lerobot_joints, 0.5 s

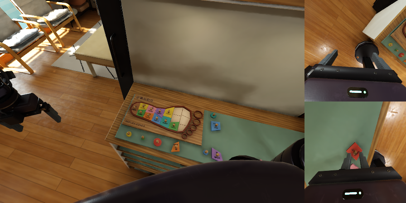R joints 79 135 -118 101 -54 1 -16, 44 -602 53, 0 0 -100, -94 34 0, 25. L joints 136 55 -135 114 -75 20 142, 435 287 256, 0 0 -100, 0 -100 0, 110. Torso joints 796. Base. Camera 122 -22 677, 56 -17 -81, -29 -96 0
{"right_j1.pos": 79.1, "right_j2.pos": 135.5, "right_j3.pos": -117.8, "right_j4.pos": 101.3, "right_j5.pos": -53.9, "right_j6.pos": 1.2, "right_j7.pos": -15.8, "right_grip.pos": 23, "left_j1.pos": 135.9, "left_j2.pos": 54.6, "left_j3.pos": -135.5, "left_j4.pos": 114.3, "left_j5.pos": -74.6, "left_j6.pos": 20.1, "left_j7.pos": 142.2, "left_grip.pos": 100, "t1.pos": 795.7, "forward.pos": 0.0, "left.pos": 0.0, "turn_left.pos": 0.0}

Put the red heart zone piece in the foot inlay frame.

{"right_j1.pos": 81.0, "right_j2.pos": 133.7, "right_j3.pos": -122.2, "right_j4.pos": 99.3, "right_j5.pos": -50.6, "right_j6.pos": 0.3, "right_j7.pos": -15.7, "right_grip.pos": 23, "left_j1.pos": 135.9, "left_j2.pos": 54.6, "left_j3.pos": -135.5, "left_j4.pos": 114.3, "left_j5.pos": -74.6, "left_j6.pos": 20.1, "left_j7.pos": 142.2, "left_grip.pos": 100, "t1.pos": 795.8, "forward.pos": 0.0, "left.pos": -0.1, "turn_left.pos": 0.0}
